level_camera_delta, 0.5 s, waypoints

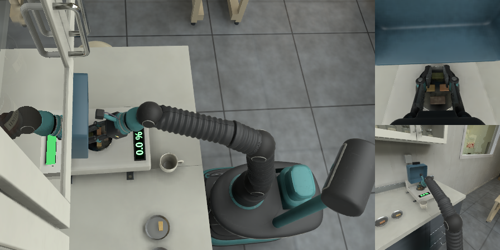R -194 1142 450, -82 57 -8, -10 0 100, 28. Camera 2127, 10 91 40, 99 -11 0

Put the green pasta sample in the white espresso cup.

R584459494500498500496
